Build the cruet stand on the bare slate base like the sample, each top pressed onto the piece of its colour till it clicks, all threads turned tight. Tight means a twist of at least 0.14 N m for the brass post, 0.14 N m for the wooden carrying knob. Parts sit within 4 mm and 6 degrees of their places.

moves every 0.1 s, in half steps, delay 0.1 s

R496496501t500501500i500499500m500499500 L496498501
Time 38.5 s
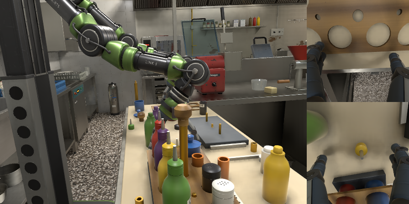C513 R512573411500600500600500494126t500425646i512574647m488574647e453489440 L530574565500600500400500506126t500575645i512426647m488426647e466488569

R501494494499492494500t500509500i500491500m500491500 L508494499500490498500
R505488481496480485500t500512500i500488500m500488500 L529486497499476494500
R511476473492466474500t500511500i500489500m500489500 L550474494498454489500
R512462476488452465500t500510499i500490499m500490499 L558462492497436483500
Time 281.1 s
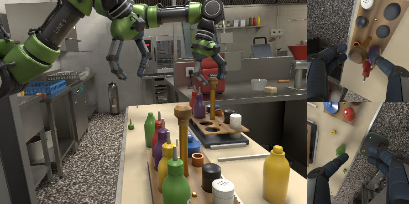C513 R483514398500600500416500445038t500472645i512527647m488526646e400511391 L554529451528595513415531457043t500531645i512471647m488471647e470459476

L498498498496336501500
L500498498496336501500
L500498498494336501500
L502496500494336501500
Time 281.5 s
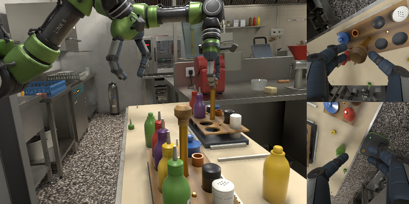C513 R483514398500600500416500445038t500472645i512527647m488526646e400511391 L554529451508595529481530407043t500531645i512471647m488471647e470458476

L502498502494336499500
L504498503496336499500
L502498502496350499500
L502496500496396497500
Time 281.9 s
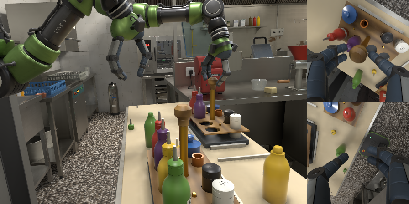C513 R483514398500600500416500445038t500472645i512527647m488526646e400511391 L554529451480596521568529432043t500531645i512471647m488471647e471458476

L500496500498442498500
hold
hold
hold
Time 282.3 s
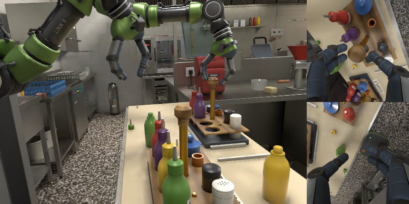C513 R483514398500600500416500445038t500472645i512527647m488526646e400511391 L555529451476596515583528451043t500531645i512471647m488471647e471458476

hold
Lt500496500i500505500m500505500
hold
Lt500496500i500505500m500505500
Lt500496500i500505500m500505500
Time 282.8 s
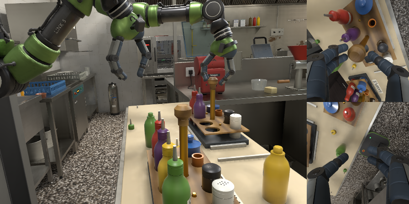C513 R483514398500600500416500445038t500472645i512527647m488526646e400511391 L555529451476596515583528451035t500527645i512474647m488475647e471458476

Lt500496500i500501500m500505500
Lt500496501m500501500
Lt500499500i500503499m500502499
Lt500494498i500508498m500506498
Lt500488495i500513496m500512496
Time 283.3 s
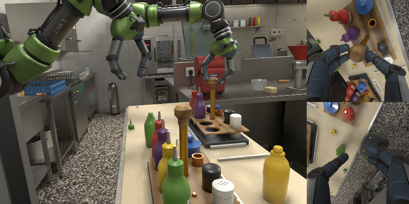C513 R483514398500600500416500445038t500472645i512527647m488526646e400511391 L554529451476596515583528451030t500524645i512476647m488476647e471458476

Lt500485494i500514496m500514496
L496498501500514500500
L492498501500560500500i500514496
L490498498502606500500
L488498498502640498500m500513496
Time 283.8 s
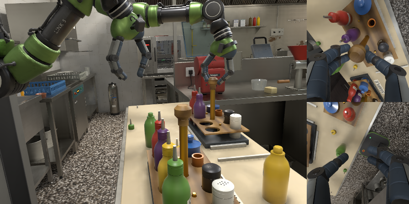C513 R483514398500600500416500445038t500472645i512527647m488526646e400511391 L554529451479596519574528439028t500523644i512477646m488477646e470458476

L488498498502656498500
L488498500500662498500
L488498502500664500500
L489498504502664500500
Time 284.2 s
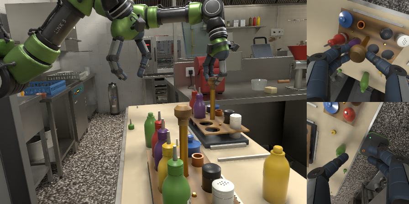C513 R483514398500600500416500445038t500472645i512527647m488526646e400511391 L554529450501596530506529405028t500523644i512478646m488478646e469460476

L489498504502664500500
L491498507502664500500
L490498509502664500500
L492498509504664501500
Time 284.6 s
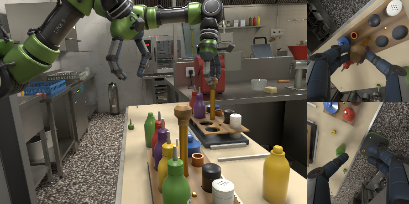C513 R483514398500600500416500445038t500472645i512527647m488526646e400511391 L553529451524595519429531436028t500523644i512478646m488478646e470460477

L494498509504664501500
L496498510504664499500
L498498510504664499500
L500498510504664499500
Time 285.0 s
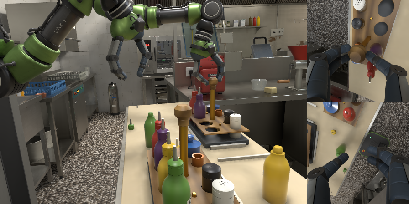C513 R483514398500600500416500445038t500472645i512527647m488526646e400511391 L553529451530595491408531525028t500523644i512478646m488478646e470460477

L503498509504664499500
L503498507505664497500
L505498507505666497500
L505498505505666495500
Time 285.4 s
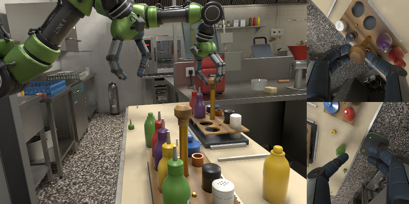C513 R483514398500600500416500445038t500472645i512527647m488526646e400511391 L553529452516595473452531582028t500523644i512478646m488478646e470459477

L506498503505666495500
L506498501505666495500
L504498499505666495500
L505498497503666496500
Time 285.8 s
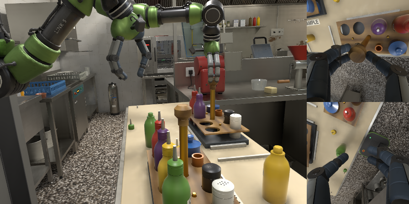C513 R483514398500600500416500445038t500472645i512527647m488526646e400511391 L554529452490595472535530589028t500523644i512478646m488478646e470458477

L503498494503664496500
L501498494503664496500
L501498494501650494500t500490498i500508498m500508498
L501498496501606494500t500497500i500502500m500502500
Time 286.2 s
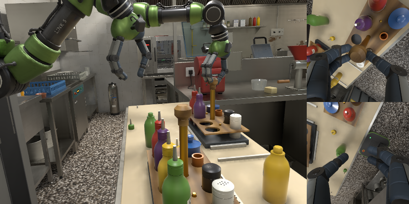C513 R483514398500600500416500445038t500472645i512527647m488526646e400511391 L554529451472596491591529529028t500524644i512479646m488479646e471458476

L500498498499558496500t500501500i500499500m500499500
Lt500502500i500497500m500497500
Lt500503500i500497500m500496500
Lt500504500i500496500m500496500
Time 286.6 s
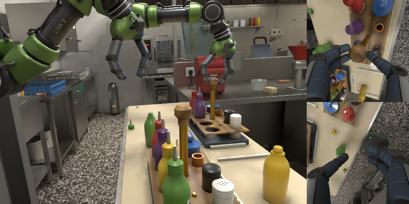C513 R483514398500600500416500445038t500472645i512527647m488526646e400511391 L554529451472596501596528496033t500526645i512476647m488476647e471458476

hold
Lt500501500i500496500m500497500
Lt500501501m500497500
hold
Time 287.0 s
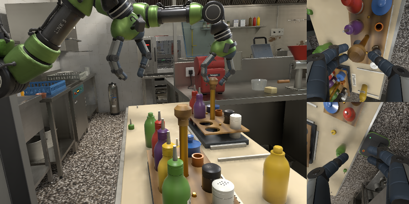C513 R483514398500600500416500445038t500472645i512527647m488526646e400511391 L555529451472596501596528496040t500529645i512471647m488472647e471458476

L493496503500486500500
L493498505500442500500t500501500
L493498507498394500500
L492498509498360500500
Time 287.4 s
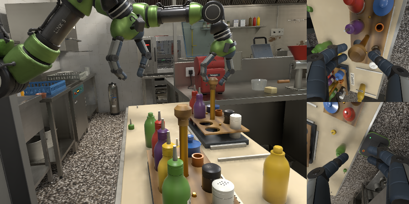C513 R483514398500600500416500445038t500472645i512527647m488526646e400511391 L554529451473596494594528519042t500530645i512471647m488471647e470459476

L494498511498344500500
L494498509498338500500
L492498509498336500500
L491498507498336500500
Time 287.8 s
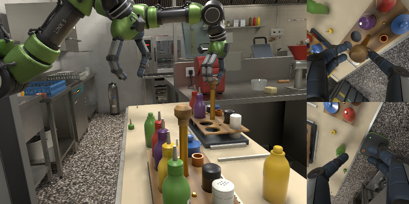C513 R483514398500600500416500445038t500472645i512527647m488526646e400511391 L554529451487595473548530583043t500531645i512471647m488471647e470459477

L489498506498336500500
L489498504500336502500
L489496502500336502500
L490496500498338502500
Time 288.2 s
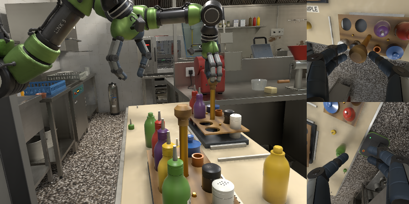C513 R483514398500600500416500445038t500472645i512527647m488526646e400511391 L553529451510595470476531592043t500531645i512471647m488471647e470460477

L490496500498338502500
L490498500497338504500
L492496499497336504500
L492498499497336504500
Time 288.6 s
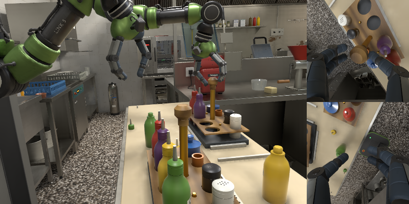C513 R483514398500600500416500445038t500472645i512527647m488526646e400511391 L554529451531595490410532529043t500531645i512471647m488471647e470460476

L492498497497336504500
L494498497495336503500
L494498497496336501500
L496498497496334501500
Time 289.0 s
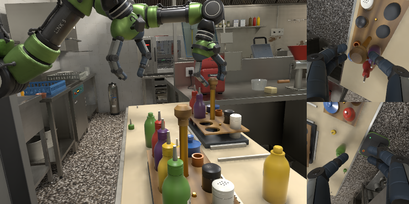C513 R483514398500600500416500445038t500472645i512527647m488526646e400511391 L554529451527595516421531448043t500531645i512471647m488471647e470459476

L498498498496334501500
L500498498496336501500
L502498498494336501500
L502498500494336501500
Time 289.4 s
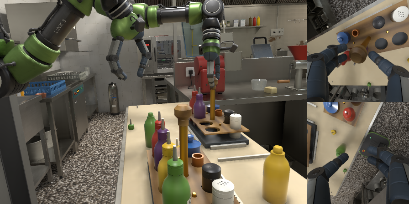C513 R483514398500600500416500445038t500472645i512527647m488526646e400511391 L554529451508595529481530407043t500531645i512471647m488471647e471458476

L502496502494336499500
L502496502496336499500
L502498502496352499500
L502498500496396497500
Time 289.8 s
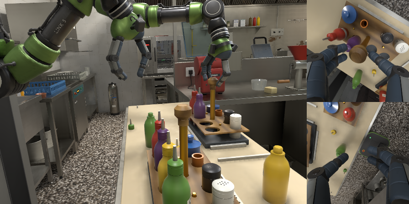C513 R483514398500600500416500445038t500472645i512527647m488526646e400511391 L554529451482596523561529426043t500531645i512471647m488471647e471458476

hold
L498498500498476498500
L496498501
hold
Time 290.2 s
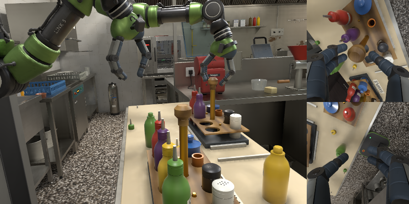C513 R483514398500600500416500445038t500472645i512527647m488526646e400511391 L555529451477596514583527451043t500531645i512471647m488471647e470458476

hold
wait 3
L493496503
hold
hold
